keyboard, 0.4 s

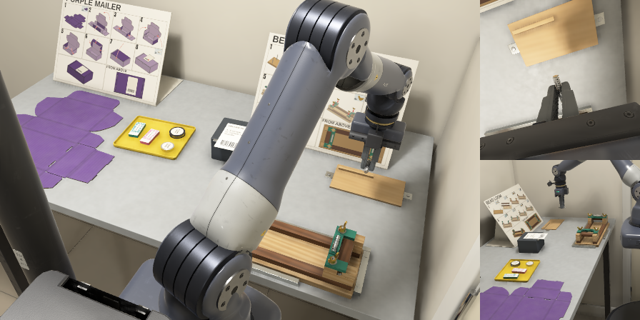R 316 657 789, 1 100 0, 92 -1 -39, 9. Base. Camera 789, 1 64 77, 100 -2 0

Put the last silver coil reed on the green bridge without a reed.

> a109 r3 s40 x9
